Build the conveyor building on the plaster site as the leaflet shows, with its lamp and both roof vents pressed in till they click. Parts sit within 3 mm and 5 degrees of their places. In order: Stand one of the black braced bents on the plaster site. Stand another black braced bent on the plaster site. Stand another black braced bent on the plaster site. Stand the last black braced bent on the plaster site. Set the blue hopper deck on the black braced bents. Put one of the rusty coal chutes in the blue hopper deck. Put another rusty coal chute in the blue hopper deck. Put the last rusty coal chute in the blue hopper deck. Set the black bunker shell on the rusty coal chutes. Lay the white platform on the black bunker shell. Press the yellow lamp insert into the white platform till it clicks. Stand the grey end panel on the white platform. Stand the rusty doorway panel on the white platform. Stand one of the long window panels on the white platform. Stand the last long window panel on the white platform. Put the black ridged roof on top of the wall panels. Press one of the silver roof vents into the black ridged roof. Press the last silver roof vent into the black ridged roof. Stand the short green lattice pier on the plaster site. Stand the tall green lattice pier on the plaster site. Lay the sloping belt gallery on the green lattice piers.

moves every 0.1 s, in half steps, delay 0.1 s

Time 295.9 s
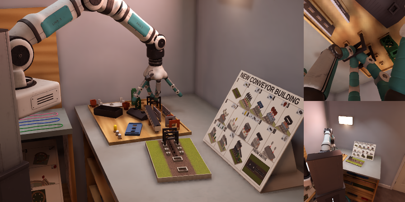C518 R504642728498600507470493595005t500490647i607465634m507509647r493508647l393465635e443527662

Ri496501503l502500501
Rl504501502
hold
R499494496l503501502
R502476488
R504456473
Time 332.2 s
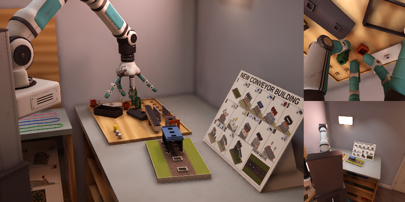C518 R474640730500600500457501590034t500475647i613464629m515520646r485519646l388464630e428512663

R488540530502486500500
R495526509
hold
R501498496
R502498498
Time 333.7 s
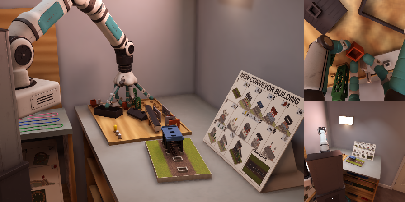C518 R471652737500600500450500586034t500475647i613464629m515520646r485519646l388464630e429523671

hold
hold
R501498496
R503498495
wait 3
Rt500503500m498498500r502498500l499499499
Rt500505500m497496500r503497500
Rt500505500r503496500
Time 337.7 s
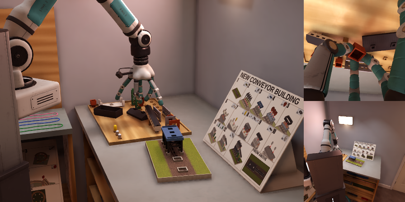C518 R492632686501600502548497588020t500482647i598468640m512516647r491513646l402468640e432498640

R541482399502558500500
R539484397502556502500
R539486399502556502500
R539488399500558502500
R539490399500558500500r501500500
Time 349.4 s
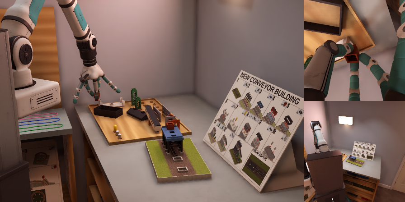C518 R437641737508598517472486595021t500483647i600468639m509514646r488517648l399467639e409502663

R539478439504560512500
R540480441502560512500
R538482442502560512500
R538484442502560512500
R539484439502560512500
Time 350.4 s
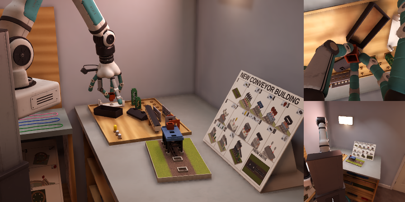C518 R457632706504599516575486564021t500483647i598469640m509514646r488517648l398467638e415492644

R539488439502560510500
R539488439500558512500
R538488442500560512500
R538490442500560510500
R538490442502560510500
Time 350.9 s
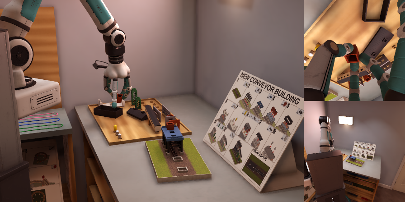C518 R467629691502599516599496514021t500483647i598469640m509514646r488517648l398467638e418489636

R538490442502560510500
R538490442500560510500
R538490442500560510500
R538490442500560510500
R538490442500558510500
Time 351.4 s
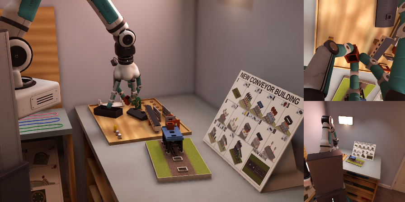C518 R478627676501599516591505459021t500483647i598469640m509514646r488517648l398467638e421488629

R538492442500558510500
R537492440498560512500
R538492442498560510500
R538492442498560510500
R536494442500560510500
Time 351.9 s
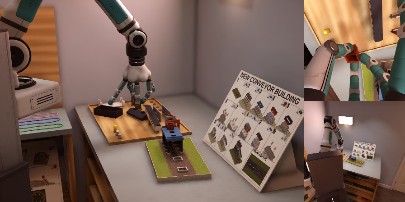C518 R489625659499599515550513415021t500483647i598469640m509514646r488517648l398467638e426488622

R536496442498560510500
R538496442498560510500
R538496442498560510500
R538494442497560509500
R536496442497560509500
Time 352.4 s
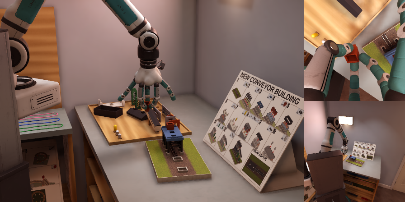C518 R498624645497599515501515401021t500483647i598469640m509514646r488517648l398467638e430490618

R536498442498560510500
R536500442496560511500
R538500444495560509500
R536500444497560509500
R536502444497558509500
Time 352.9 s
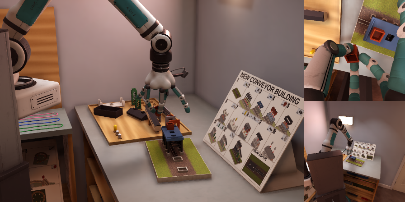C518 R508624630496599514447510416021t500483647i598469640m509514646r488517648l397467638e436493612

R532506447495554509500
R531510451495550509500
R524512460497542507500
R518516469499532504500
R511522482498520502500
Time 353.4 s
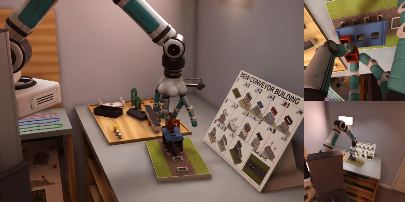C518 R517626617494599514414502450021t500483647i598469640m509514646r488517648l397467638e443498607

R505526491498510502500
R499516496
R498506498500502498500
hold
hold
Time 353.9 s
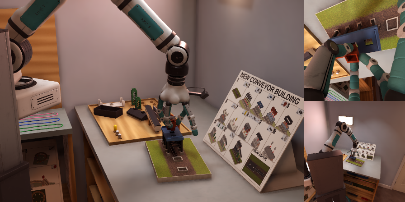C518 R519631614494599514409500459021t500483647i598469640m509514646r488517648l397467638e446501606

hold
hold
R496496501
R494496503
hold
R496498501
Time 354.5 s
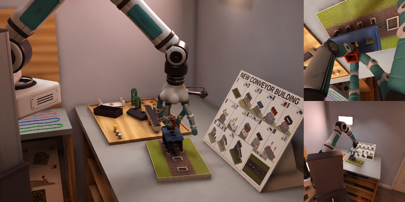C518 R518631614495599514409501459021t500483647i598469640m509514646r488517648l397467638e446500606

hold
hold
R500502500499494504500
R500504500497488507500
R502506500495486509500
R500506500497488509500
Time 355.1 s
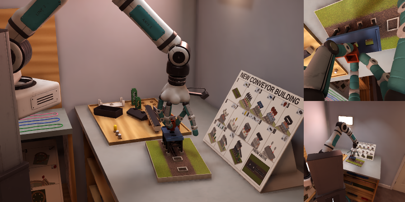C518 R519632614491599512411497454021t500483647i598469640m509514646r488517648l397467638e447502607

R500506500499492504500
R498506500
R496510501
R496514501
R498514498i500500501m501500500r505492496
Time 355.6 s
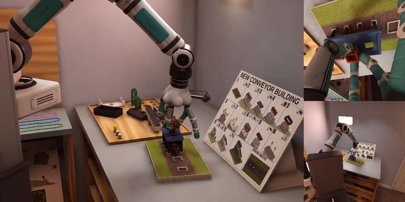C518 R519635614487599510414494450021t500483647i598469640m509514646r488517648l397467638e451505607

R498512498
hold
R498502500t500504498i500500499m499498499r504494497
Ri502499499l497499498
Ri503499498
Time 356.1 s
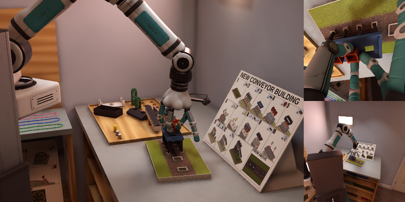C518 R519637614487599510414494450021t500483647i598469641m510514646r488517648l397467638e452506607

Rt500503499i502499499m500499500r502495498
Rt500501499i498501501m499500500r501498499l501500501
R498498500t500499500i497501501m500501500r499500500
Rr500501500l502501502
Rt500499500m501502500r499501500
Rt500499500
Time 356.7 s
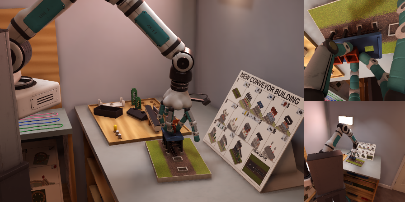C518 R519637614487599510414494450023t500482647i597469641m510514646r488518648l397467638e452506607

R498494498t500497500m502503500r498502500
R498480498t500493499i505498497m504505500r497504499l497499497
R496466501500498500500i510497493r498503499l494498495
R496462511502488498500i512496492r499501499l492497493
R497466523503476495500t500499500i510497492r500499500l493497494
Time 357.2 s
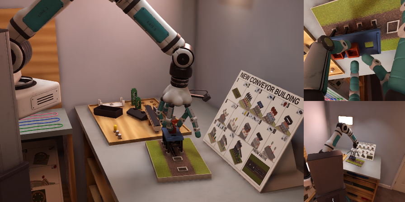C518 R519631615488599510415495447034t500475646i606466635m514519646r485522647l393465634e449503608

R499478536505464493500i506498495l495498496
R499488545505454491500i503499497r500499500
R498494551505446491500i502499498l499500499
R498496555504444489500
R498500555506442489500i504499496l498499498
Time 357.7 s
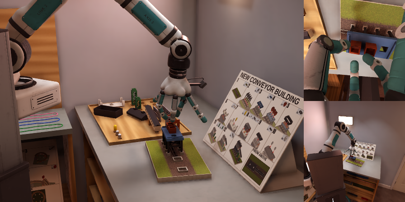C518 R519628626490599509441502419034t500475647i609465633m514520646r485520647l389464631e447501611

R496502555507442491500
R498502555505444491500
R498502555504444489500
R498504553504442489500
R498506553502442490500
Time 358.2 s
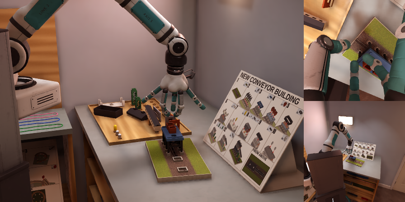C518 R519629641494599510491509401034t500475647i610465632m514520646r485520647l387463629e446502618

R498506555502444490500
R498508555502444490500
R498508553502442490500
R498508553502442490500
R498508555500444490500
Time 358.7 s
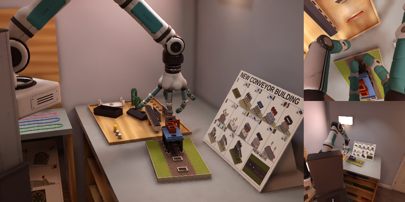C518 R520632655499600509544509410034t500475647i610465632m514520646r485520647l387463629e446503625

R496510555500444490500
R498510555500442490500
R498510553500442490500
R498512553498442490500
R498514553498444490500
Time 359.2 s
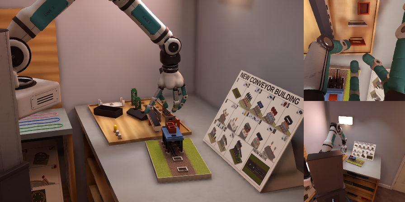C518 R520636672503600509587502450034t500475647i610465632m514520646r485520647l387463629e447507634

R498516555498444488500
R498520553498444490500
R499520549497448490500
R498522541497456492500
R498526529499468494500
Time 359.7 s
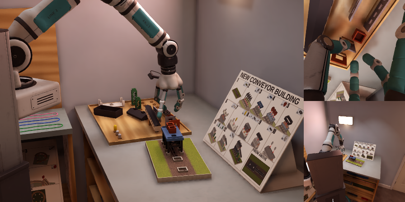C518 R520641684507599509600494493034t500475647i610465632m514520646r485520647l387463629e448511640

R498532516499480496500
R499522506
hold
R498498498502500500500
hold
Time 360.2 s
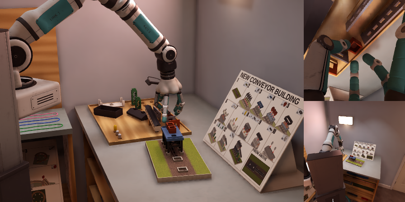C518 R520646688508599509599491505034t500475647i610465632m514520646r485520647l387463629e449516643

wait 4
R500496498
hold
R500498498
hold
hold
R498512498
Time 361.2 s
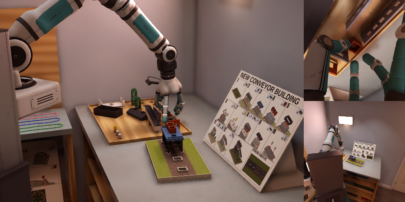C518 R520646688508599509599491506034t500475647i610465632m514520646r485520647l387463629e449515643

R498526498500498500500
R498530498
R500522498
R500510498
R498502498
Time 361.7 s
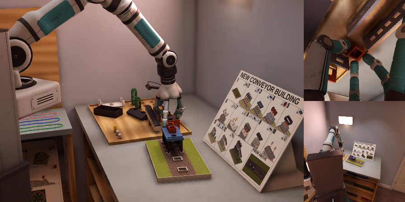C518 R520652688508599509599492506034t500475647i610465632m514520646r485520647l387463629e451519644

hold
hold
Rt500502500r501498500
Rt500505500m498497501r503495500
hold
Rt500505500m497496500r504495500
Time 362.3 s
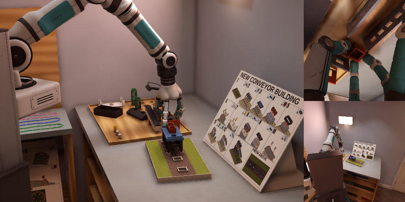C518 R520652687508599509599492506030t500478647i610465632m514519647r487518647l387463629e451519644

Rt500505500m496495500r504495500
Rt500505500m496495500r504495500
Rt500500499m500499499r504495499
Rt500503498i502499497m498496498r502497498l501500501
Rt500506497i500499500m497495497r503497497l503501503
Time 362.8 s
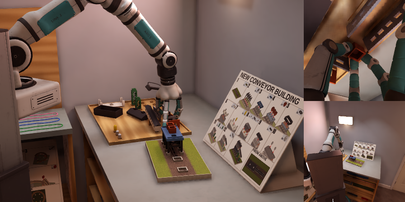C518 R520652687508599510599492506021t500481647i610465632m512516648r491513648l387463629e451519644

R500492500i498500502r501499498l505502505
R498486498i497501502m496495497l506502505
R498480498i497501502l505502504
R498480498i497501502r502498499l504501503
R500484500i495502504m497494497l505502504
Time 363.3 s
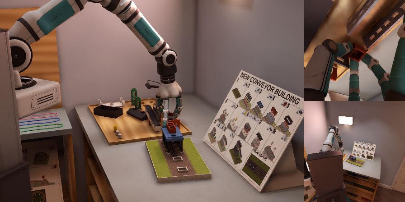C518 R520649687508599510599492506020t500482647i605466635m511516647r490512646l394465635e451518644

Ri494502504l505502504
hold
hold
R498476490i498501501r502499499
R499452478500502500500
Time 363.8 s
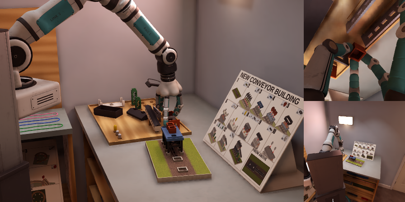C518 R520648687508599509599492506020t500482647i599468640m512516647r491512647l399467639e450517644

R499438456500504500500
R498438432500506500500
R498442407502508500500
R497450387502510500500
R497460377500510500500
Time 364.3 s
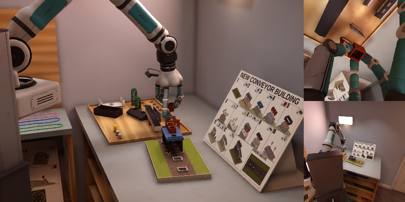C518 R520632667509599510600491500020t500482647i598468640m512516647r491512647l399467639e443503631

R497466375500510500500
R497474375500510500500
R497480373500512500500
R497486371500512500500m497494497r501499500
R497490373500510500500
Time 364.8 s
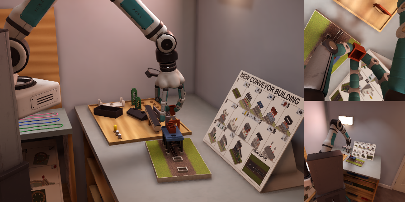C518 R519626637510599510599491491020t500482647i598468640m512516647r491512647l399467639e439496618

R498496381500510498500
R498502393500510498500
R497508413500508500500
R496516436500506500500
R498524462
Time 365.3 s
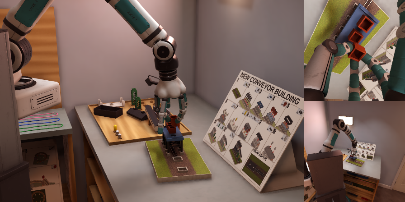C518 R519627609512599511598490483020t500482647i598468640m512516647r491513647l399467639e438494606

R497526482
R497516494
R498504498
hold
hold
hold
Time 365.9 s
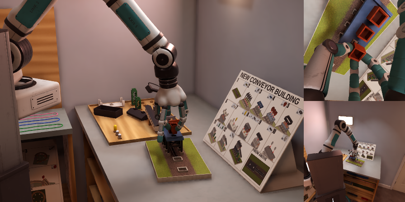C518 R519631605512599510598490482020t500482647i598468640m512516647r491513647l399467639e441496603

hold
R498498502r500500499
hold
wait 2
R498502500498502502500t500504498i502499499m498495497l499500499
R498504500499504506500
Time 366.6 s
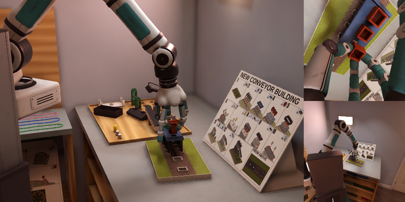C518 R519631606512599510598490482020t500482647i598468640m512516647r490513646l399467639e441496603

R498504500497506509500i503499498
R498504500497506507500m497494497
R498504500499504504500
R498506500
R498508498
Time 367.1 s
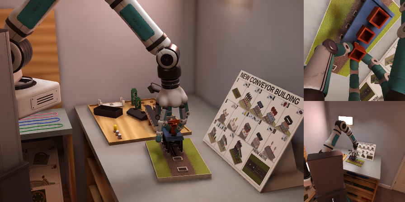C518 R519633606507599508597495478020t500482647i601467638m512516647r490513646l399467638e443498604

R498510500
R498510500
R498508500
R498504498
hold
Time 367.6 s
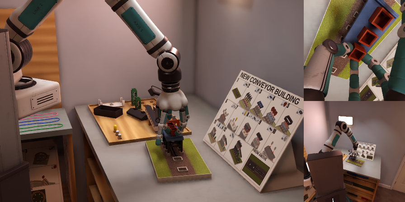C518 R519636606506599508597496478020t500482647i601467638m512516647r490513646l398467638e445499604

hold
hold
R498498500t500502499m499497499
Rt500501500m500499500
Rt500499500m500501500r500501500
Rm500501500r499501500
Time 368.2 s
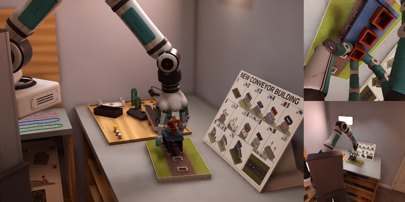C518 R519636606506599508597495478021t500481647i601467638m513517647r490513646l398467638e445499604

Rt500499499m501501499r499502500
R498494500t500499500r499502500
R498480500t500495500m503504500r497505500
R496464503500498500500t500492500i506498496m504506500r494508500l494498496
R485462522500492500500t500490500i509497494m506508500r493510500l492497493
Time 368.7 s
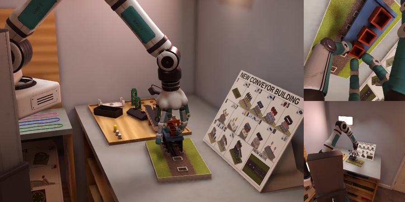C518 R519633606507599508597495478028t500478647i601467638m514519647r488516646l398467638e444499604

R469470547498484500500t500489500i509497493m507509500r492510501l492497493
R453482576496476499500t500489500i506498495m507510500r492510501
R442492598496468499500t500489500i504499496m507510500r493510500l493498494
R434500609496464501500t500489500m507510500r493510500
R432502613496464501500m504506500
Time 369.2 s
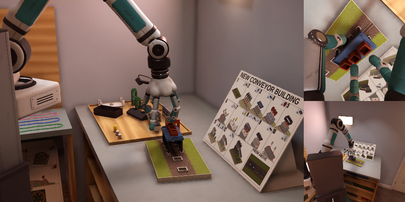C518 R508628624506600506600494499062t500461647i611464631m523532647r478531647l391465633e436493611

R431504616498462500500m502503500l497499497
R430508614498462500500
R432510613498462500500
R432512613498462500500
R432512613498462500500
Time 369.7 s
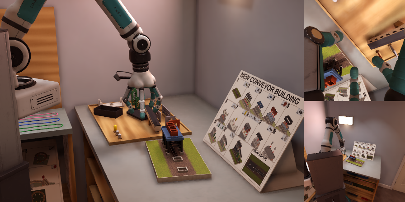C518 R489631658504600504593495536074t500455647i612464629m526537647r474536647l389464631e428490626

R432514612498464502500
R432514612498464502500
R432516613498462502500
R432518613498462502500
R434520611498462502500
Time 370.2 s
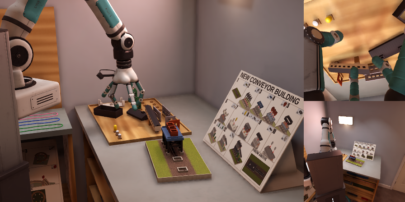C518 R471635688502600501575498566074t500455647i612464629m526537647r474536647l389464631e423494642

R434520611500462502500
R436524609500464502500
R440526600500468502500
R450528584500472502500
R467532560500480502500
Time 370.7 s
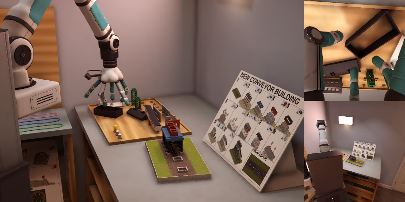C518 R456641714501600500553500585074t500455647i612464629m526537647r474536647l389464631e420501656

R479536534500488502500
R492524513
R498508502502498500500
hold
hold
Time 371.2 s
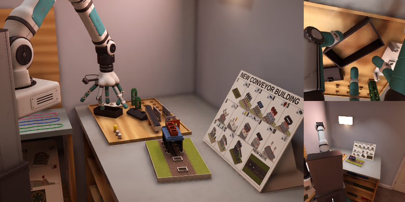C518 R452648721500600500546500589074t500455647i612464629m526537647r474536647l389464631e419507664

hold
hold
R503496495
hold
R501498496
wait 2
R500510498
